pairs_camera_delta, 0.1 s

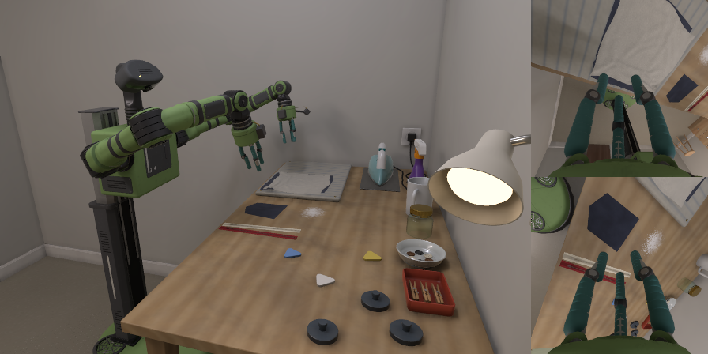R -31 -42 1186, 27 82 51, 64 -54 54, 39. L 112 -167 1584, 16 98 11, 57 0 -82, 39. Camera 495, -3 -96 -29

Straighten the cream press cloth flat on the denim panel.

done
